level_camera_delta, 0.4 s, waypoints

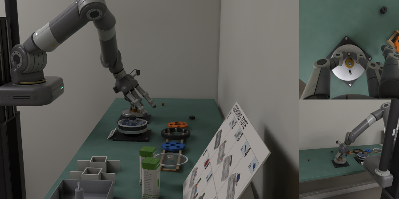R -60 453 1883, 44 88 21, 54 -7 -84, 7, tips 0 -18 176, 30 100 173, 0 13 178, -30 100 174. Base. Camera 519, 0 22 98, 100 0 0

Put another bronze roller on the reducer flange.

R501487502499500500518t500489500i500512493m500510500r500513492 B500500500
